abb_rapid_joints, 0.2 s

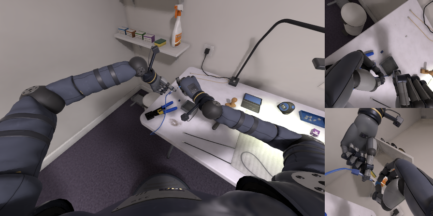R joints 35 54 -53 129 -17 -44 56, 559 -144 946, 79 8 -61, 52 44 73, 0, tips 18 35 106, 19 56 107, 6 44 64, -10 42 57, -22 41 52. L joints 82 22 -83 92 82 -58 114, 542 -105 936, -27 -83 -49, -72 -17 68, 0, tips 16 -40 124, 17 -52 126, 6 -45 63, -10 -43 56, -22 -42 51. Torso joints 615. Base. Head -6 52. Camera 125 -8 1320, 62 -6 -78, -10 -100 0
T_ROB_R: MoveAbsJ [34.7,54.3,-52.9,129.2,-16.8,-44.2,56.4], vmax, fine, tool0;
T_ROB_R: g_MoveTo 0.0;
T_ROB_R: Set_thumb [18.1,35.4,105.8];
T_ROB_R: Set_index [19.4,56.0,107.5];
T_ROB_R: Set_middle [6.4,44.4,64.0];
T_ROB_R: Set_ring [-10.4,42.3,57.1];
T_ROB_R: Set_little [-21.9,41.4,52.2];
T_ROB_L: MoveAbsJ [81.8,21.7,-82.6,91.6,82.4,-57.5,114.3], vmax, fine, tool0;
T_ROB_L: g_MoveTo 0.0;
T_ROB_L: Set_thumb [15.6,-39.7,124.1];
T_ROB_L: Set_index [17.0,-52.1,125.6];
T_ROB_L: Set_middle [6.4,-45.2,63.1];
T_ROB_L: Set_ring [-10.5,-42.8,56.0];
T_ROB_L: Set_little [-22.1,-42.3,50.7];
Set_torso [615.0];
Set_base [0.0,0.0,0.0];
Set_head [-5.6,51.7];

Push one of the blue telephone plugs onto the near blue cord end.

T_ROB_R: MoveAbsJ [34.6,53.8,-53.1,129.2,-17.1,-44.6,56.2], vmax, fine, tool0;
T_ROB_R: g_MoveTo 0.4;
T_ROB_R: Set_thumb [18.1,38.6,104.3];
T_ROB_R: Set_index [19.9,52.4,105.6];
T_ROB_R: Set_middle [6.4,44.5,64.0];
T_ROB_R: Set_ring [-10.6,42.6,57.0];
T_ROB_R: Set_little [-21.5,41.4,52.2];
T_ROB_L: Set_thumb [18.1,-49.2,121.1];
T_ROB_L: Set_index [17.7,-42.3,121.9];
T_ROB_L: Set_middle [6.3,-45.2,63.0];
T_ROB_L: Set_ring [-10.2,-43.0,56.3];
T_ROB_L: Set_little [-21.7,-42.3,50.6];
Set_base [0.1,0.0,0.0];
